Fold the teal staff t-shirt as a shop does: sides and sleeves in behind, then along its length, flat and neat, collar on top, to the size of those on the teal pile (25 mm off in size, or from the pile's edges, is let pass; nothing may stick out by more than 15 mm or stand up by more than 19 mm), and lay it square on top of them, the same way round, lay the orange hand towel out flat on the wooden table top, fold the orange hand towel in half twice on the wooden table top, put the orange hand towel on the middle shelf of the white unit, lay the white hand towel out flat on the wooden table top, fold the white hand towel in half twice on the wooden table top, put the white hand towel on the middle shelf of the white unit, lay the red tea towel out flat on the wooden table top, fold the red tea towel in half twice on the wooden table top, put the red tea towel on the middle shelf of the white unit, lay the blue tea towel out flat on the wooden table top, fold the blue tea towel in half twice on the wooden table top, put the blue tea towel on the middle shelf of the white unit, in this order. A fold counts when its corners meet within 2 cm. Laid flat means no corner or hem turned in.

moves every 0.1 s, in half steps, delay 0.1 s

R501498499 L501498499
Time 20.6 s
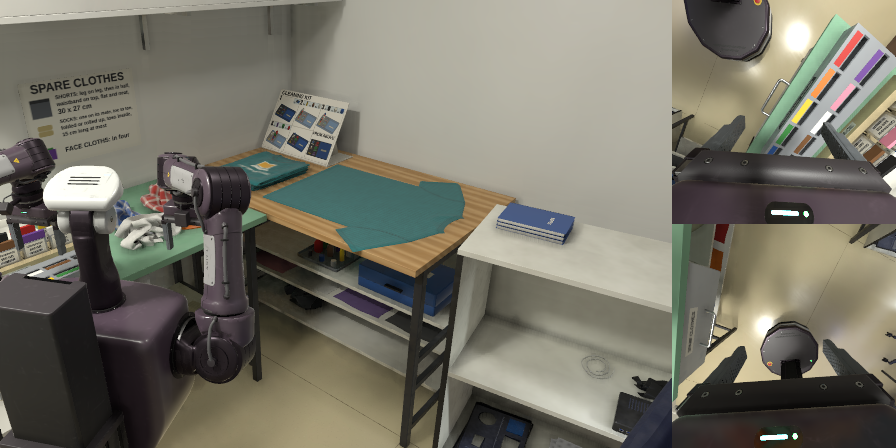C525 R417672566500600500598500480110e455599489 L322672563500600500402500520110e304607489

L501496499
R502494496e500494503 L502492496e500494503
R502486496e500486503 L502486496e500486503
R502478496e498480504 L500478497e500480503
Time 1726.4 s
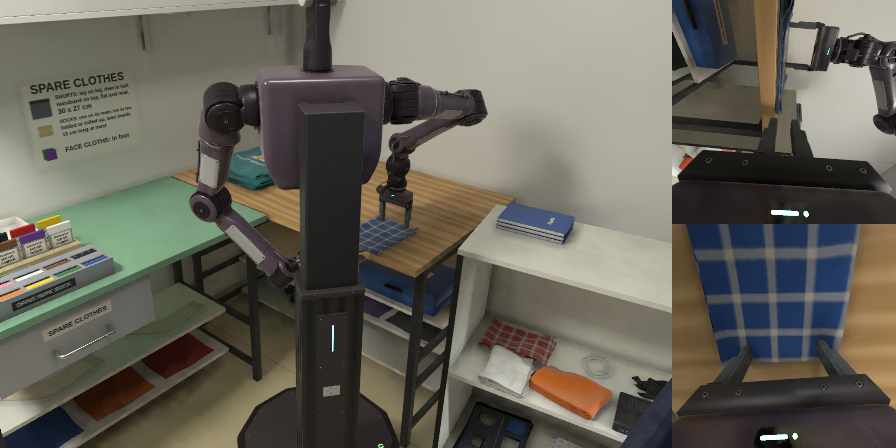C525 R562714698500600500422500563091e606599658 L532710637583504555503400502019e422655606

L497498497
hold
hold
R500494497
R500486497
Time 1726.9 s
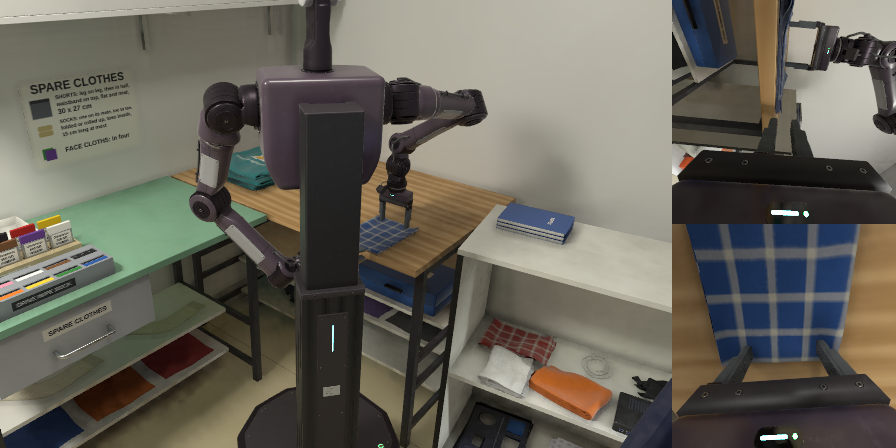C525 R562714697500600500422500563091e606599658 L532710637583504555503400502019e421655606

R497478497
R496472496
R494468487
R490466480
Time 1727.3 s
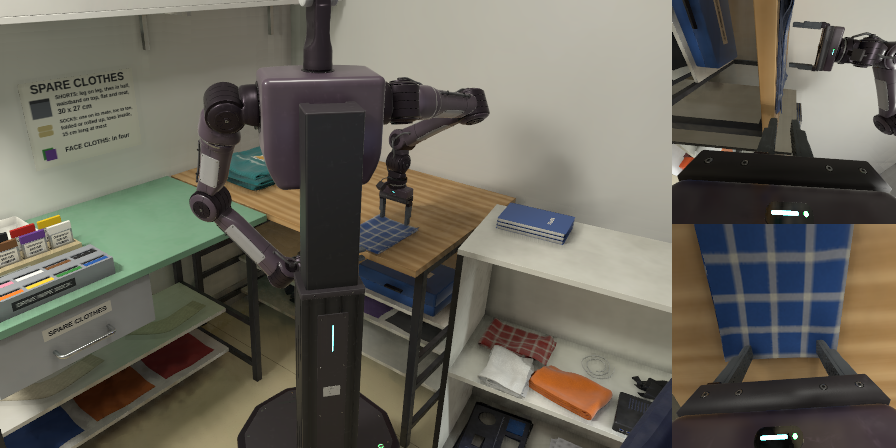C525 R561708696500600500422500563091e608597657 L532710637583504555503400502019e421655605

R483462469
R477460459
R472458447
R468458440
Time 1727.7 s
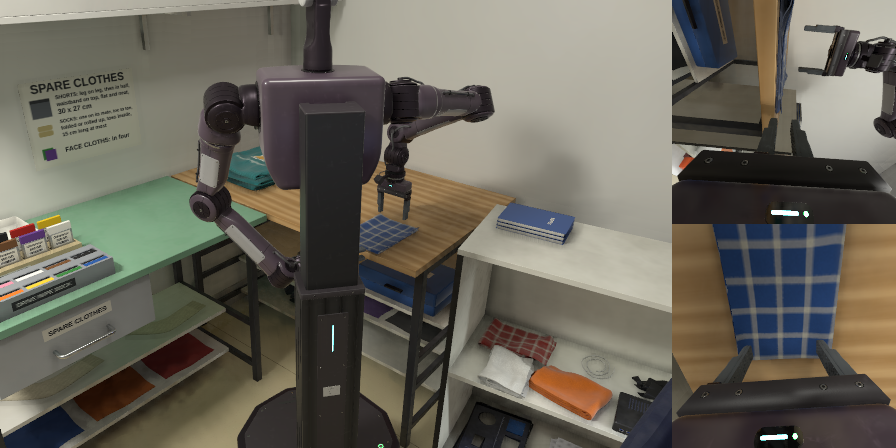C525 R558701690500600500422500563091e611594653 L532710637583504555503400502019e421655605

R463456431
R462454427
R467460436
R475472450500500500500
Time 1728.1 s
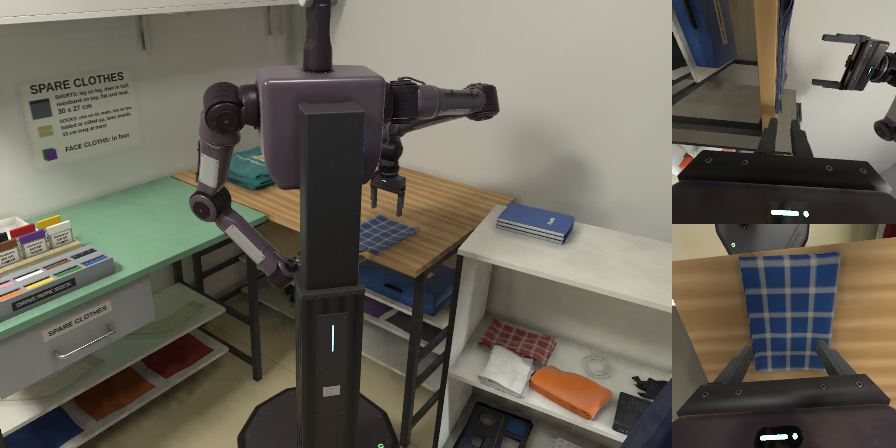C525 R550691675500600500422500563091e612593651 L532710637583504555503400502019e421655605

R485486474
R495494491
hold
hold
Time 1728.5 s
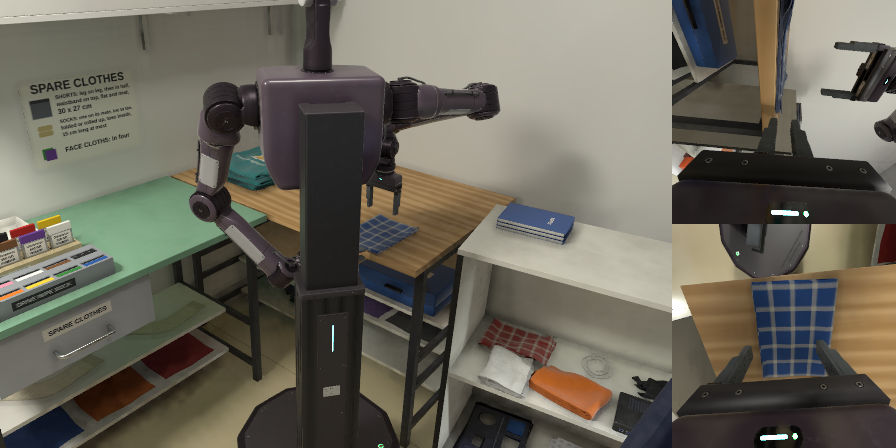C525 R548688671500600500422500563091e612593651 L532710637583504555503400502019e421655606

hold
hold
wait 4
B499502496
B497507487
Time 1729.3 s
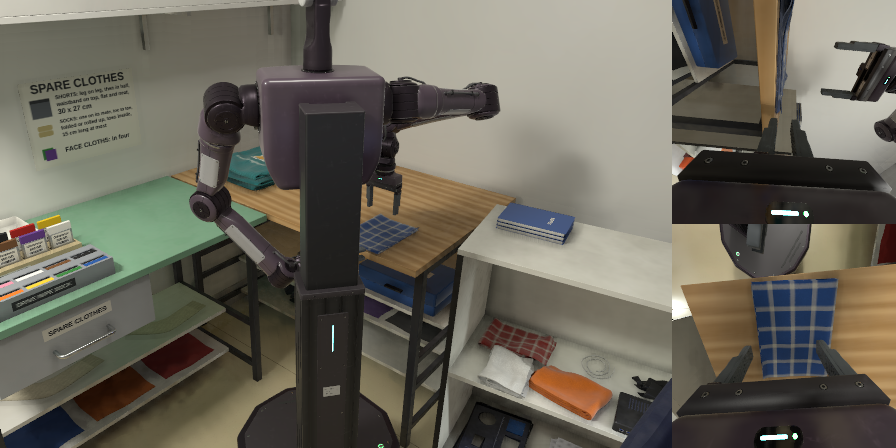C525 R548688670500600500422500563091e613593650 L532710637583504555503400502019e421655606

B494514476
B491520466
B489524457
B488529449
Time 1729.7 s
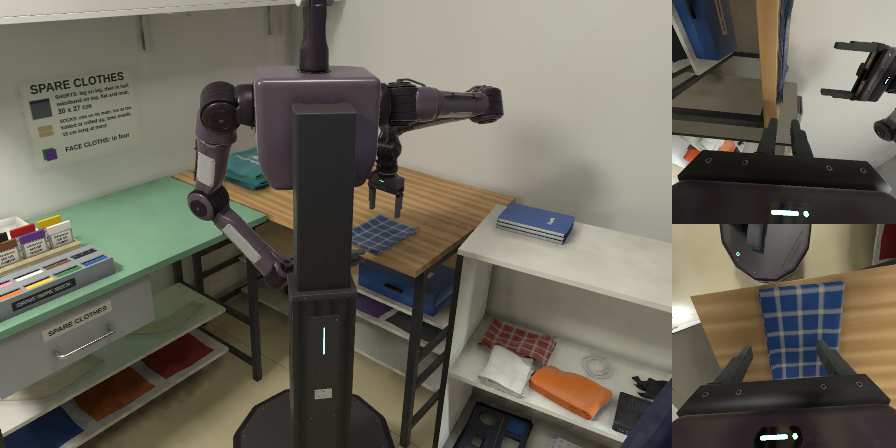C525 R549688660500600500429500571091e612593633 L530710628588504547503400502019e417655608

B487534442
B485537435
B484540430
B484543426
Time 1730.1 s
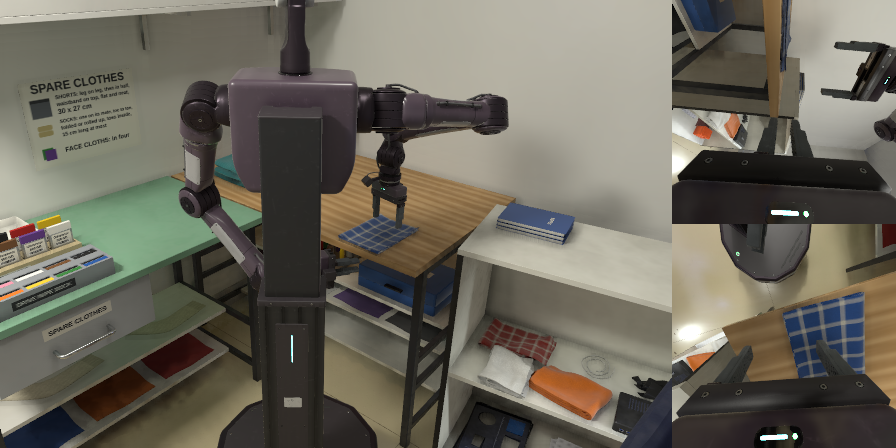C525 R549688639500600500444500583091e605593601 L524710611596504529504400501019e409655614

B483545423
B483545421
B483545421
B483544422
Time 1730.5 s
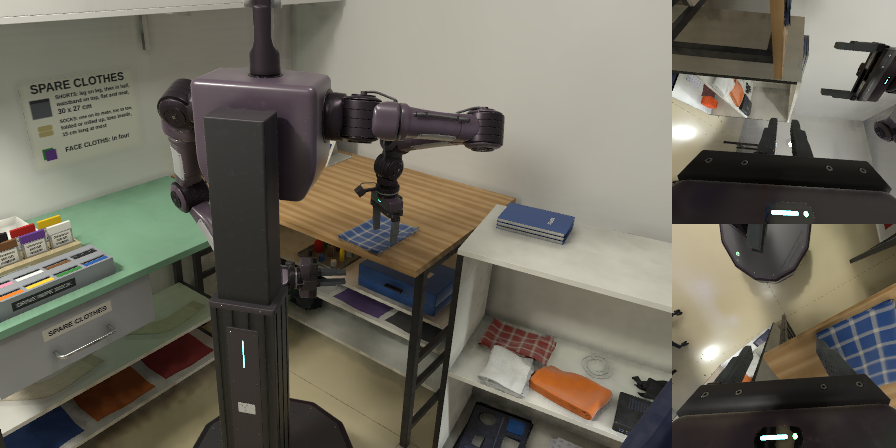C525 R543688614500600500466500594091e588593564 L512710593600504505504400500019e401655624

B483542426
B484540430
B485537435
B487534441
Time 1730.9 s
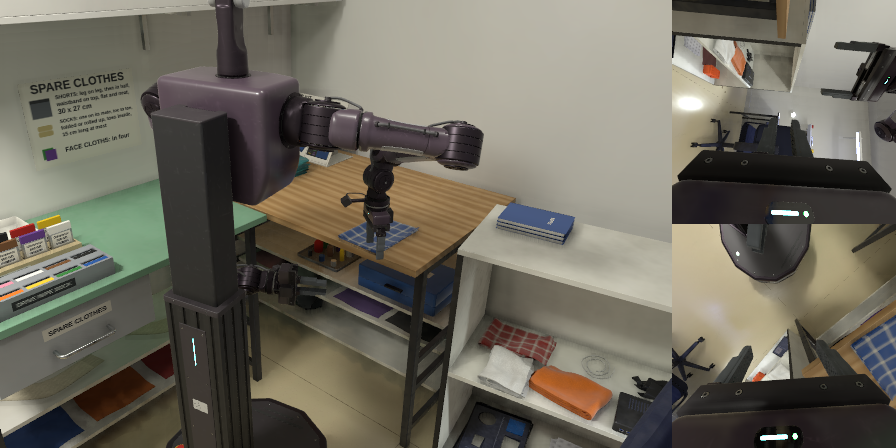C525 R534688596500600500484500599091e566593535 L500710581599504485504400499019e397655633

B488530448
B490524457
B492519466
B494514476
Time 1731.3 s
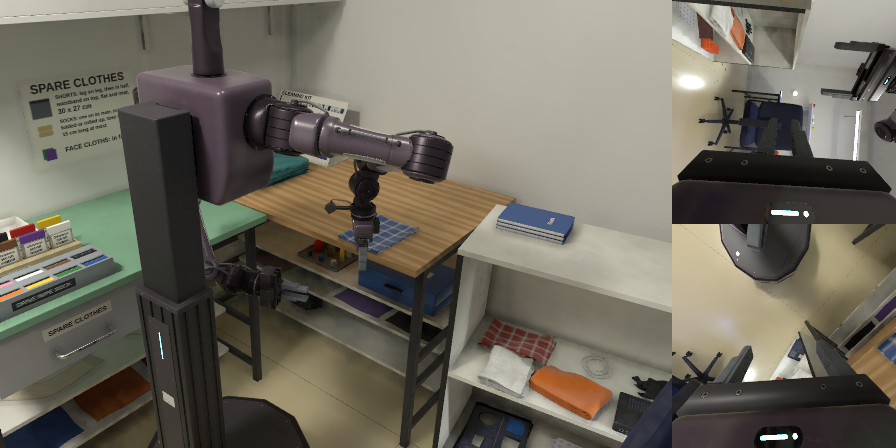C525 R524688582500600500501500600091e549593519 L488710574595504470503400499019e395655640

B496508486
hold
hold
B500500500
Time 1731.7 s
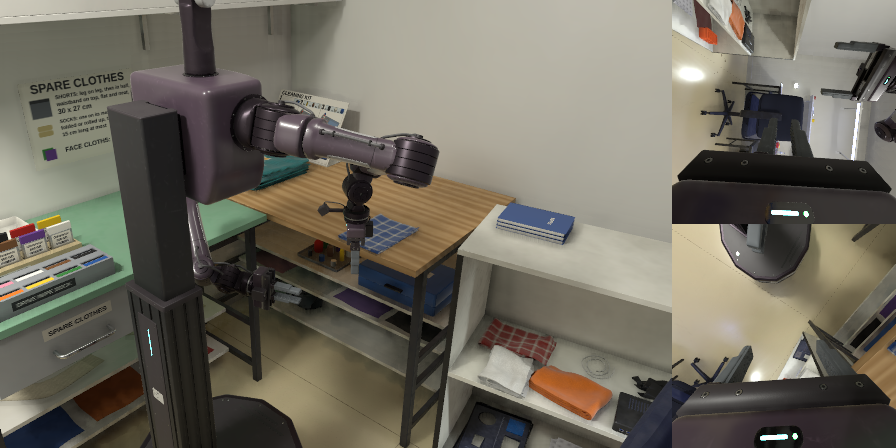C525 R522688580500600500503500600091e546593517 L486710572594504467503400499019e394655641

R497504500e500506500 L497506500e500506500
R494518500e500520500 L494518500e500520500
R494534500e501536501 L494534500e500534500
R497546500e501544501 L497546500e500544494
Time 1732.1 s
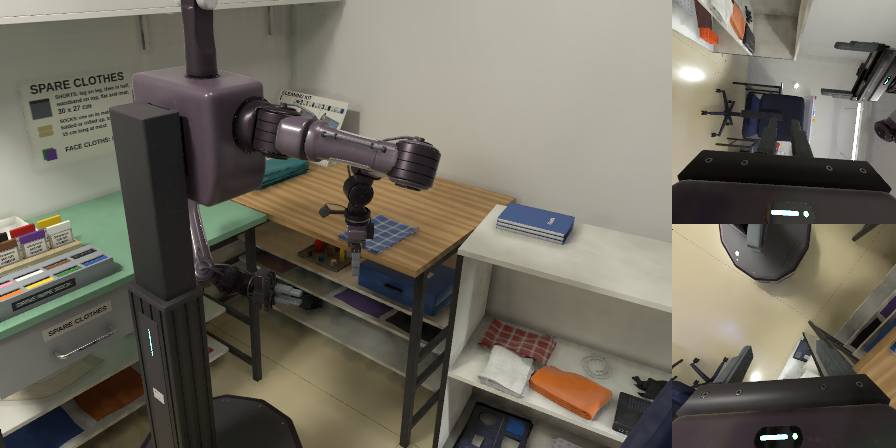C525 R522691580500600500503500600091e546597517 L486713572594504467503400499019e394659641

R500548500e500544503 L500550500e502544493
R499544499e501542501 L500544500e502542496
R497538500e500540500 L499538499e500540500
R497532500e500538500 L497532500e500538506
